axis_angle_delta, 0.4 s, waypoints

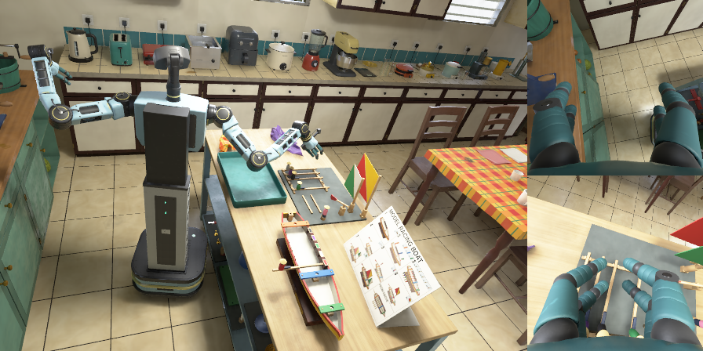R 145 -776 185, 14 -62 -77, -86 -46 21, 20, tips 19 -18 131, 19 18 131, -19 18 131, -19 -18 131. L 231 613 395, 62 10 -78, 8 -99 -7, 112, tips 19 66 131, 19 -66 131, -19 -66 131, -19 66 131. Base. Camera -1474 -262 1211, 79 -12 -60, -3 -99 16

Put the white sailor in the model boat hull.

right position: 6.7 1.2 -10.2; rotation: 0.80 -0.18 -0.57 26.7; thumb: 0.0 -0.1 0.0; index: 0.0 0.0 0.0; middle: 0.0 0.0 0.0; ring: 0.0 -0.1 0.0
left position: 0.0 0.0 0.0
base: 0.0 0.0 0.0
